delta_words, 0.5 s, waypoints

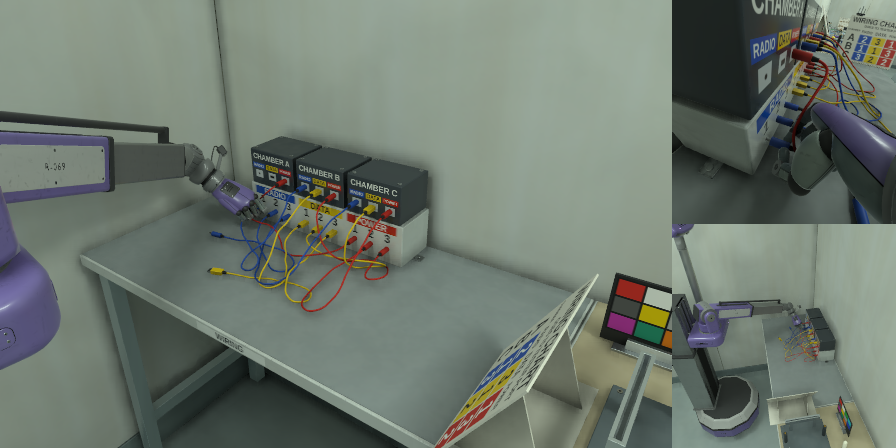R -223 637 1295, 29 87 40, 80 0 -60, 0, tips 17 38 103, 19 60 104, 7 32 71, -8 29 64, -17 31 56. Base. Camera 1423, -1 46 89, 100 2 0

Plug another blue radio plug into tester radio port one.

R right 7 down 1 away 12 tipaway 0t502515491i504485491m500500500r500500498l500500501 B500500500
